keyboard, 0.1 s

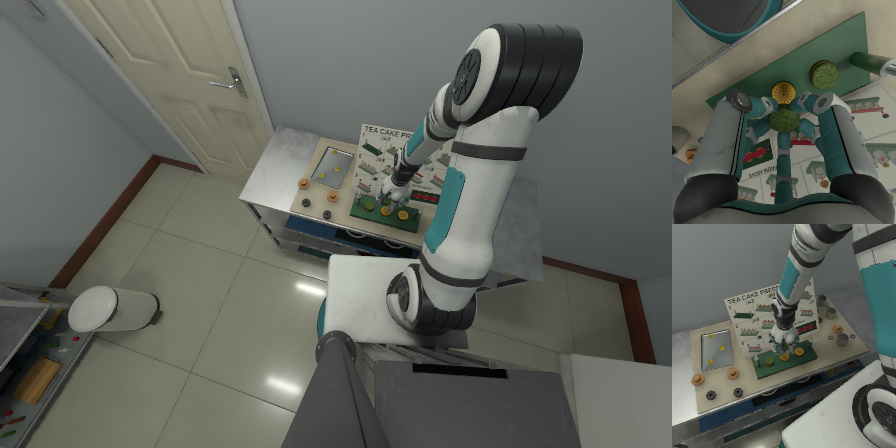R 219 792 449, 0 100 0, 14 0 99, 36, tips 0 -26 146, 24 -7 147, 15 21 146, -16 21 147, -25 -8 146. Base. Camera 919, 0 92 40, 100 0 0

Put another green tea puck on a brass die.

> x15
